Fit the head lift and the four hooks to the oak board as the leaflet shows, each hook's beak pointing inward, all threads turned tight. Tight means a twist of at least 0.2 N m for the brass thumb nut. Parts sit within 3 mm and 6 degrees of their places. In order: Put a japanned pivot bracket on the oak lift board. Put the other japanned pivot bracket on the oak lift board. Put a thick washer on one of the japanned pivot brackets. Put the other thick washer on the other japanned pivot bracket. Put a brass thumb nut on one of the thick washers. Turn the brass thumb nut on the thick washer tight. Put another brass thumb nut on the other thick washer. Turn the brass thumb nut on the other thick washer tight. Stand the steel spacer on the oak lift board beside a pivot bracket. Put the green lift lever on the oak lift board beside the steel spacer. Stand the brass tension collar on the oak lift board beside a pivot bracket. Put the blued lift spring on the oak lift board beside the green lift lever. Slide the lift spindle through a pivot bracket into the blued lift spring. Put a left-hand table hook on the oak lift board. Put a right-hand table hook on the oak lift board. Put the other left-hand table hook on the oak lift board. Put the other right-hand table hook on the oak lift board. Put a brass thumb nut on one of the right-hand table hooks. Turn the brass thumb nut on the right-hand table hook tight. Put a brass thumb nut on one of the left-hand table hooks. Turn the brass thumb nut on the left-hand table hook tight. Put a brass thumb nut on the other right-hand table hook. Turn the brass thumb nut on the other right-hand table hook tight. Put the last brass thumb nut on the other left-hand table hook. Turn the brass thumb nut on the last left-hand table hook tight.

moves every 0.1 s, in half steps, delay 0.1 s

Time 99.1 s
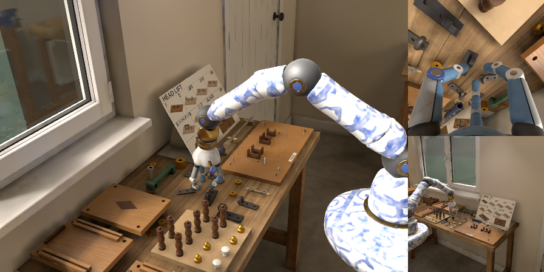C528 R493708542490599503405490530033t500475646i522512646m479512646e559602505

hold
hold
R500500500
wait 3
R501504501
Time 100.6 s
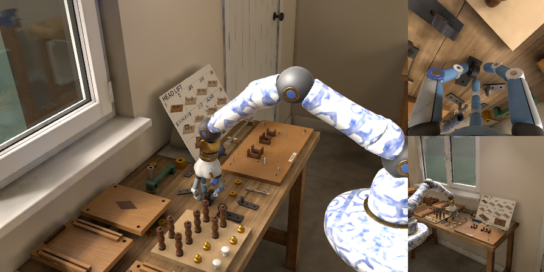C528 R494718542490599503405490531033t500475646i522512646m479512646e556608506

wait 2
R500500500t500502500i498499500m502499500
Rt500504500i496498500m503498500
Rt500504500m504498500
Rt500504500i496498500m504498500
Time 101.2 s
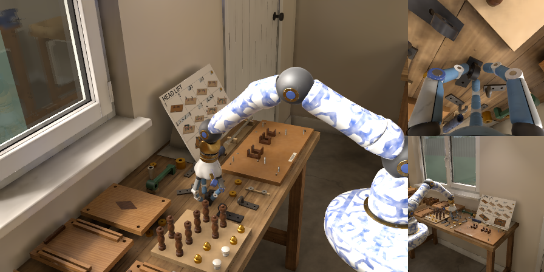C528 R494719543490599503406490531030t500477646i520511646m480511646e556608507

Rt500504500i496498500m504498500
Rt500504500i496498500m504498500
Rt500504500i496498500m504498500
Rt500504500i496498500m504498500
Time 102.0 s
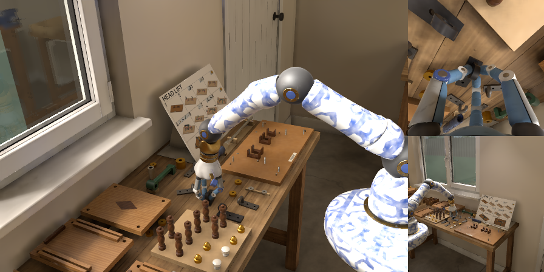C528 R494719543490599503406490531014t500483647i512507647m489507647e556608507

Rm505496500
Ri501500499m505496499
Rt500502499i498498499m503498498
Rt500507497i491495495m508494494
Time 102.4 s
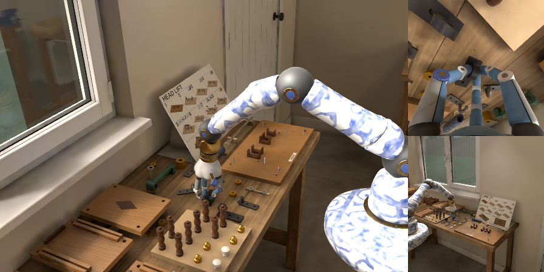C528 R494719543490599503406490531011t500482647i511507647m492506648e556608507

Ri492495496
Ri494496497m506495496
Rt500505498i494496497m506494496
Rt500506498i493495496m507494495
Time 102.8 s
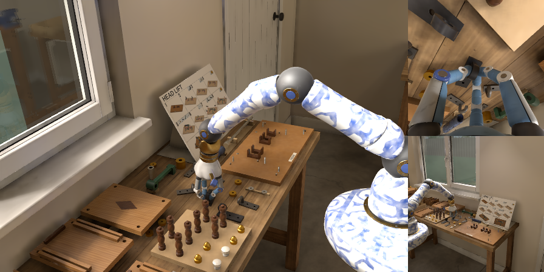C528 R494719543490599503405490531005t500485646i507505645m494505646e556608507

Rt500507497i492495495m509493494
Rt500507497i491494495
Rt500508497i490493494m511492493
Rt500509496i489493493m512491492
Ri488492492m513491491
Rt500510495i487492491m514490490
Rt500511495i486491491
Ri485491490m516489489
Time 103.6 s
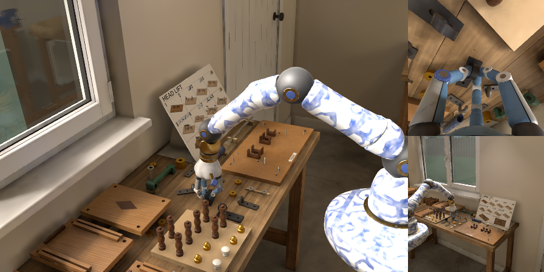C528 R494719543490599503405490531003t500486645i506505645m495505646e556608507

R500498500t500512494i484490489m517488488
R500492500t500513493i484489488m518488486
R500484500t500514493i483489487m519487486
R500466500t500515492i482489486m519487484
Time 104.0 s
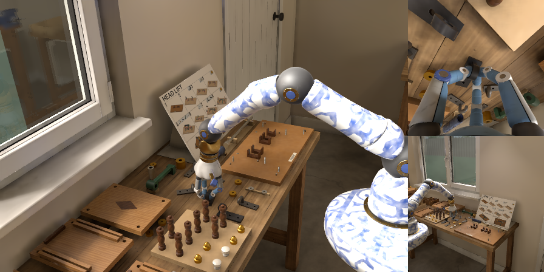C528 R494719543490599503405490531002t500487645i506504645m495505646e556608506

R501450501i481488486m520486484
R503440500t500516491i480488485m521486483
R500440500t500517491i479487484m522485482
R500452500t500518490i478487483m523485481
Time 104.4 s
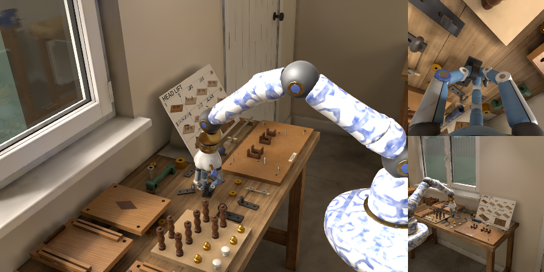C528 R494709543490599503406490531002t500487645i506504645m495505646e559603505

R500468500i478486482m524485480
R500482500t500519489i477486481m524484479
Ri476485480m525484478
Rt500520488i475485479m526483477
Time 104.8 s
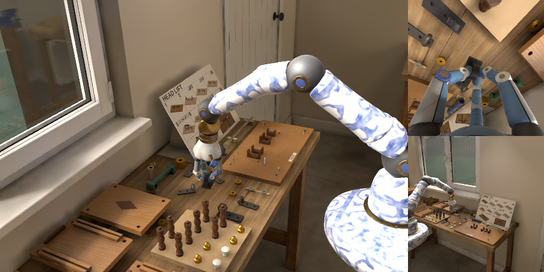C528 R494702543490599503406490531001t500487645i505504645m495504646e561600504

Rt500521487i475485478m527483476
Rt500522487i474484477m528483475 B501499500
Rt500522486i473484476m528483474 B505493504
Rt500523486i472483475m529482473 B513481511
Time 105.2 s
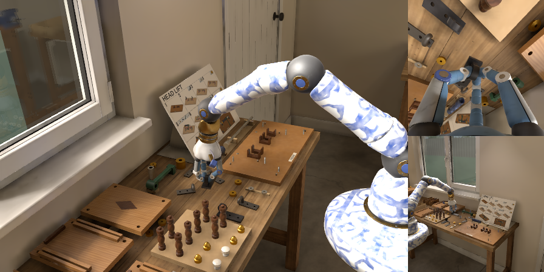C528 R494702543490599503406490531001t500487645i505504645m496504646e561600504

Rt500524485i472483474m529482472 B522469519
Rt500524484i471482472m530481470 B529461524
Rt500525484 B531457525
Rt500526483i470482470m531481468 B530459524
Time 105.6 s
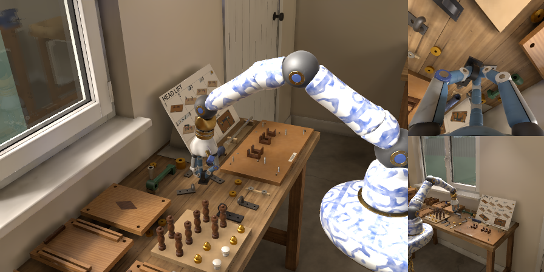C528 R490702550490599503404490526001t500487645i505504645m496504645e559600515

Ri469481469m532480467 B525465521
Rt500527482m532480466 B518474516
Ri468481468m533480466 B509487508
hold
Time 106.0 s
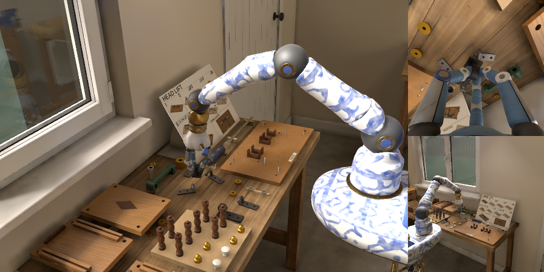C528 R485702560490599502403490520000t500487645i505504645m496504645e556600530

hold
hold
hold
hold
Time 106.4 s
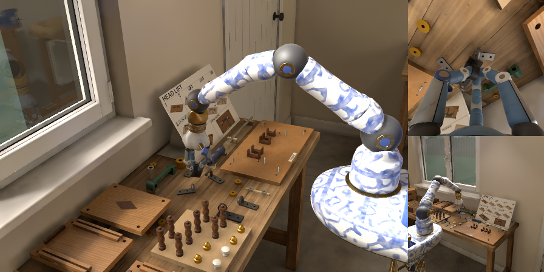C528 R485702560490599502402490520000t500488645i505504645m496504645e556600530

hold
R510498512500506500500
R524498529499516498500
R546498552499528498500
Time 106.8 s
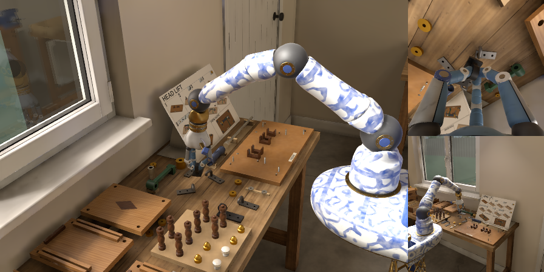C528 R486702562490599502403490523000t500488645i505504645m496504645e556599530

R562498574499540498500
R576498588497548497500
R582498595497554497500
R585498598497556497500
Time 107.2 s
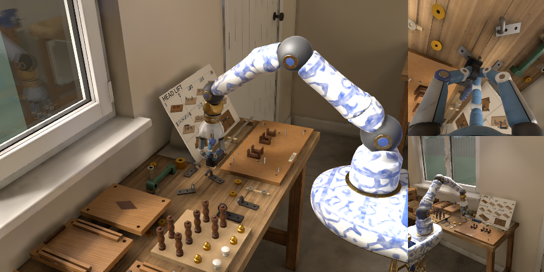C528 R498702576492600503413492548000t500488645i505504645m496504645e560596536

R586498600499554496500
R585498601500554497500
R583498600500556497500
R585498598500556497500
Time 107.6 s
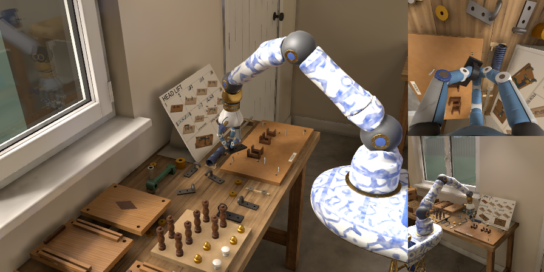C528 R517702598495600504440494580000t500488645i505504645m496504645e565595544

R585498598502554499500e505516537
R586498600503554497500e505520540
R583496600503554497500e509522548
R583498600502554499500e511526551
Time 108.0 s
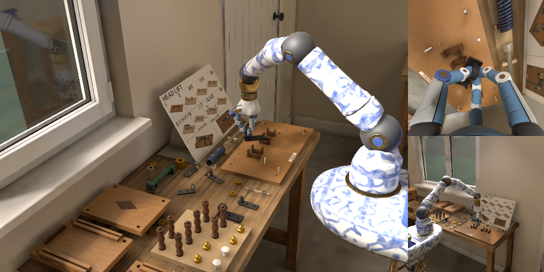C528 R538702623500600506484494599000t500488645i505504645m496504645e567598553

R584500597503554500500
R584500597504554499500
R581500594504552499500
R570506580504544499500
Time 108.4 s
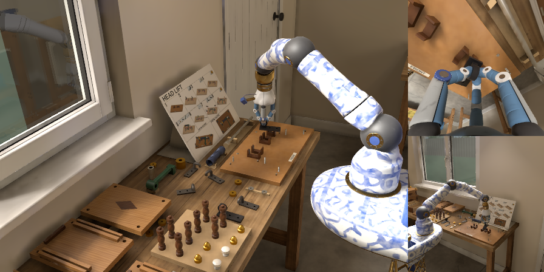C528 R557702645503600507525492596000t500488645i505504645m496504645e570605566

R551512561504534499500
R530514535503520500500
R513512515503508500500
R504506505
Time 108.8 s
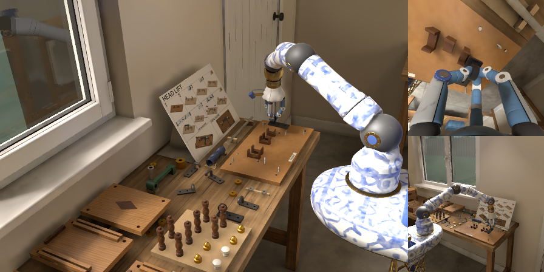C528 R567705657505600508546491588000t500488645i505504645m496504645e573613576

hold
R499498498500500500500
hold
R500498500
R501500502499500498500
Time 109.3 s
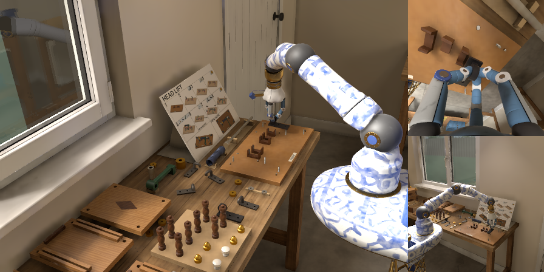C528 R567705657505599509546490588000t500488645i505504645m496504645e573613576

R501504502497500497500
R501506502496502495500
R503508503495502494500
R503508503496502495500
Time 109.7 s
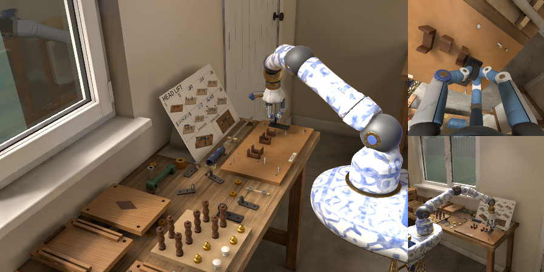C528 R567706657507600507547491588000t500488645i505504645m496504645e573616577

R501510502
R500508500499500498500
R500508500
R501510502
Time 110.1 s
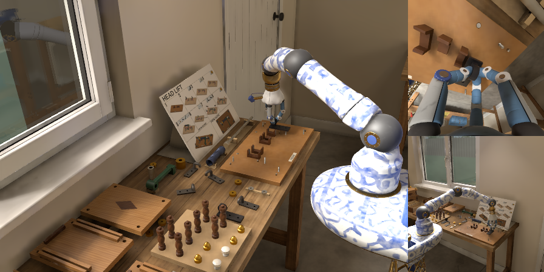C528 R567709658509599505547491588000t500488645i505504645m496504645e573619579

R502510499
R500510500
R499510498
R500508500
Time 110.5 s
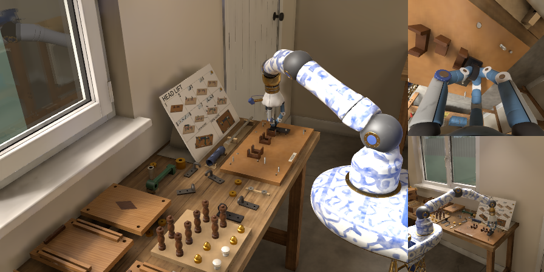C528 R567712658509599505547491588000t500488645i505504645m496504645e573620579

R500508500
R500510500
R500510500
R500508500
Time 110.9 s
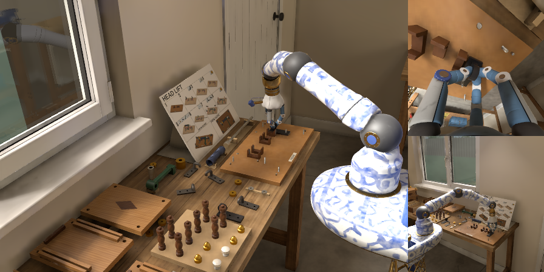C528 R567714658509599505547491588000t500488645i505504645m496504645e572621580

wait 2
R499500498t500524485i472483474m529482472
Rt500510495i487492491m514491491
Rt500499500i500499500m500499500
R500500500t500499500i501500500m499500500
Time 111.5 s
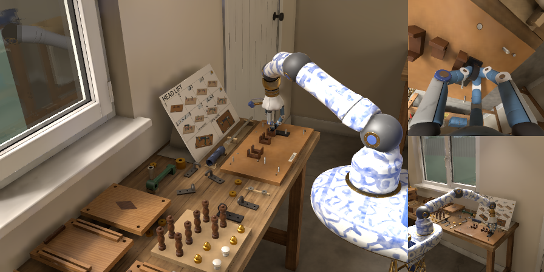C528 R567715658509599505547491588001t500487645i505504645m496504646e572622580

Rt500498500i501500499m499500499
Rt500498500i501500499m499500499
Rt500495500i503502499m496501499
Rt500489501i511505501m488505500
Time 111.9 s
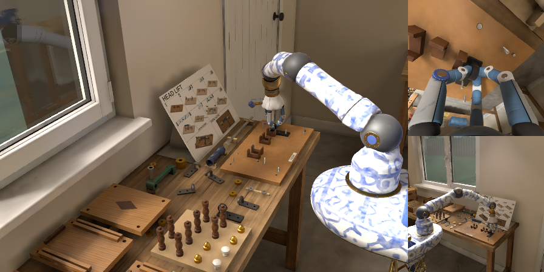C528 R567715658509599505547491588007t500485645i508506645m493506646e572622580

Rt500488501i513506501m486506500
Rt500494502i509504502m490504501
Rt500501501i503501501m496502501
Rt500504501m500500501
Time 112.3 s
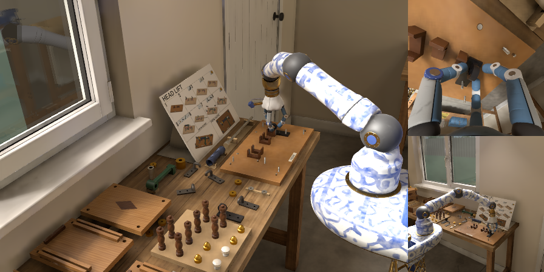C528 R567715658509599505547491588031t500474646i519511646m481511646e572622580

hold
Rt500502500
hold
hold
R500492500
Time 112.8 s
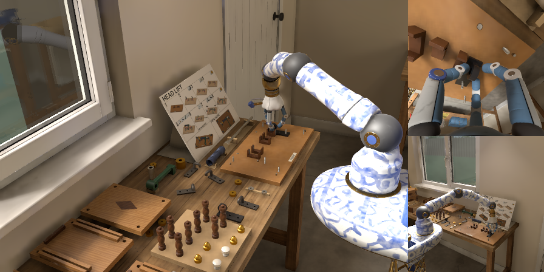C528 R567715658509599505547491588028t500478647i519511647m481511647e572622580

R502482499
R497468490498494501500
R490454479497486500500
R480450457497472500500
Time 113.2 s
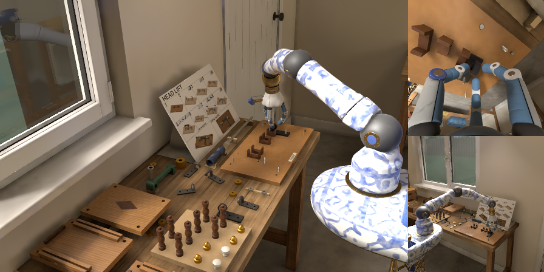C528 R567711657509599505545492589028t500478647i519511647m481511647e573619579

R469458432494454500500t500499500i501501500m499501500
R459474407492438499500t500497500i503502500m497501500e486436436
R450490391490426501500e489440431
R446498383490422501500
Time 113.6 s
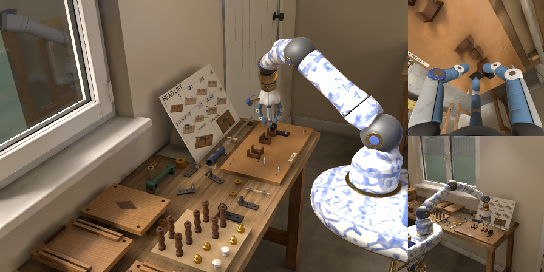C528 R559702640507600504507496600032t500476647i521512647m479512647e571606568

R446498383490420501500
R446498383491420502500
R445500382491420502500
R445500382491420502500
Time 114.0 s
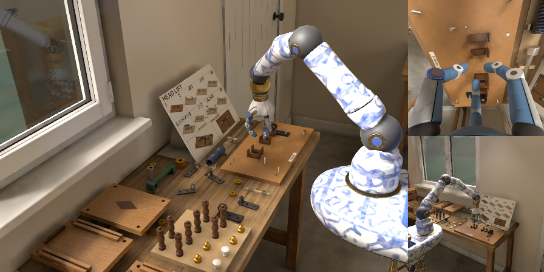C528 R547702614504600501448501586034t500475647i522513647m478512647e572594554

R445500384493422504500
R445500384493422504500
R446500383493420504500
R446500383494420505500
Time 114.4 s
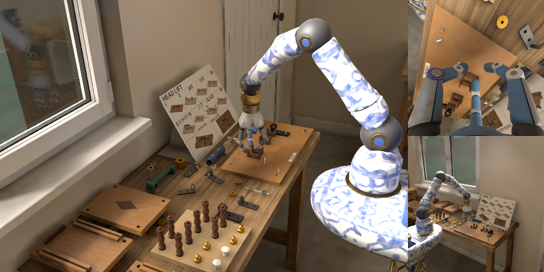C528 R535702588502600498408503540034t500475647i522513647m478512647e575587544

R446498383495422507500
R446500383495422507500
R446500383495422507500
R448500385496422508500
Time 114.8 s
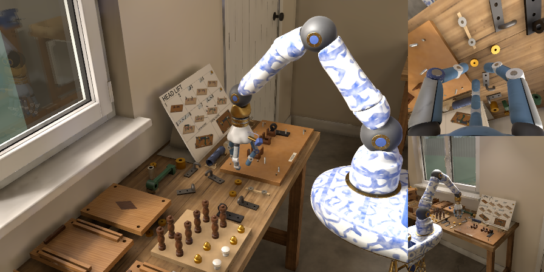C528 R523702561499600496402499480034t500475647i522513647m478512647e576583536

R448498385496422508500
R448502387496424508500e481506474
R450508393498428510500
R458516413499442508500
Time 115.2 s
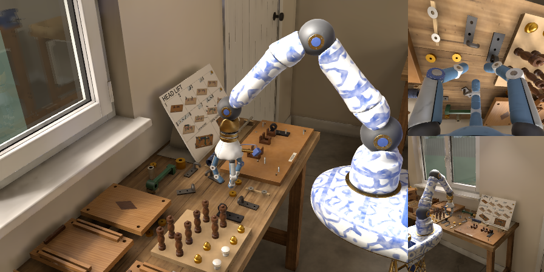C528 R512703536497600493431493428034t500475647i522513647m478512647e573584531

R471524438500458506500
R483526464498476504500
R494522487500490503500
R500512497
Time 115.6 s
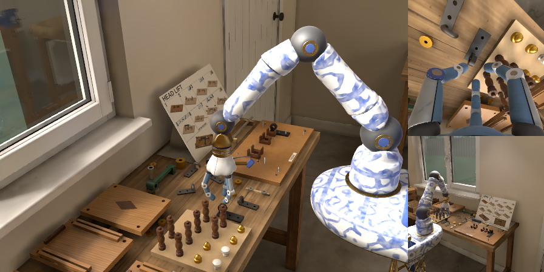C528 R506708524496600491453490412034t500475647i522513647m478512647e567588528

hold
hold
hold
R500504503
R500510503
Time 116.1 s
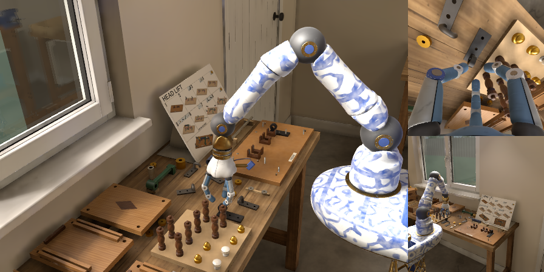C528 R506709524495600492454490412034t500475647i522513647m478512647e567588528

R501520502
R503528503
R501532502
R501534502
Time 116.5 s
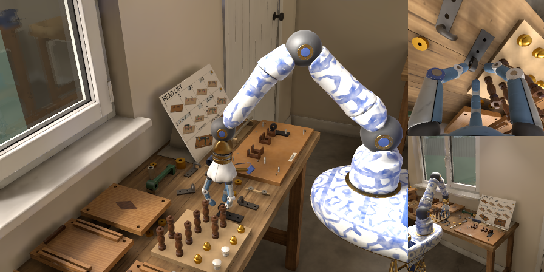C528 R506714524495600492454490412034t500475647i522513647m478512647e565590529

R500526500
R500516500
R500506500
hold
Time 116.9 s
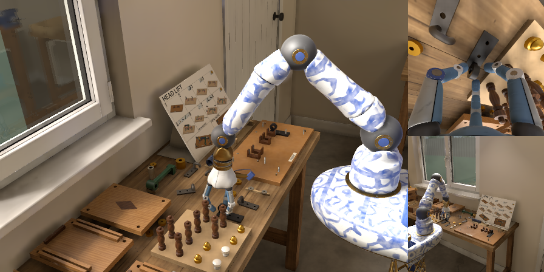C528 R506719524495600492454490412034t500475647i522513647m478512647e561593529

hold
Rt500506500i496497500m505497500
hold
Rt500506500i496497500m505497500
Rt500506500i495498500m505497500
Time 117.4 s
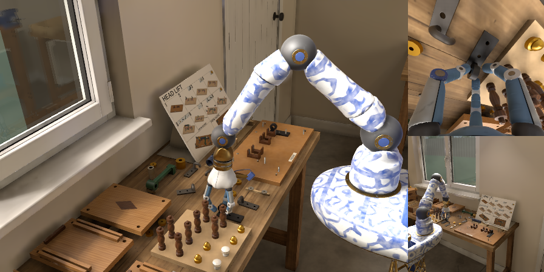C528 R506719524495600492454490412025t500480647i519511647m482510647e561594529

Rt500505500i495498500m505497500
Ri495498500m506497500
Rt500500499i495497500m501499500
Ri495497500m500500499
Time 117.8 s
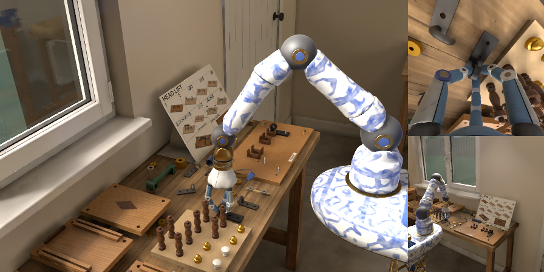C528 R506719524495600492454490412015t500484647i514508647m487508648e561593529

Rt500502499i499499499m503498498
Rt500507498i494496496m510494496
Rt500508498i494496496m510494496
Rt500507497i493495496m508494496
